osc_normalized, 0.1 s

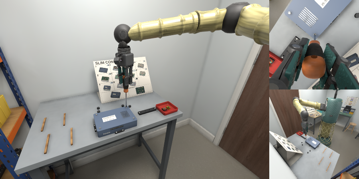R 761 -343 218, -2 -2 -100, 100 -4 -1, 30. Base. Camera 329 110 472, 57 -70 -44, -77 -63 1

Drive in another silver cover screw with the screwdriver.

[-0.005, -0.002, 0.000, 0.006, 0.007, -0.310, 0.61, 0.000, 0.000, 0.000]
